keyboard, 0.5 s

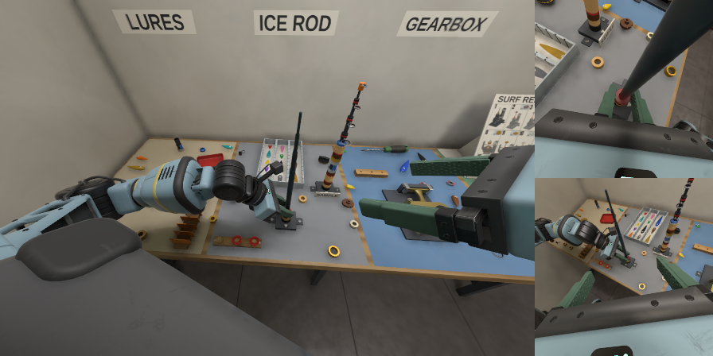R 170 172 153, -44 63 64, 82 0 57, 110. L 58 438 300, 68 72 13, 19 0 -98, 26. Base. Head 26 46. Camera 505, 0 72 70, 100 0 0

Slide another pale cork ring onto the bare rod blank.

L> s1 z16
